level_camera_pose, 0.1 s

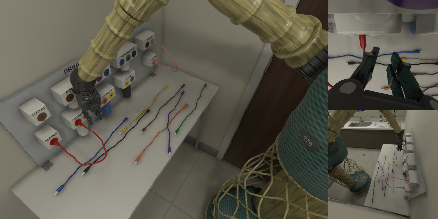R -290 678 590, -9 99 11, 77 0 64, 29. Base. Camera 867, 3 72 69, 100 -4 0
R427669398491599511577500564029 B500500500

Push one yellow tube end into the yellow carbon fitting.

R436679402496599511593500538029
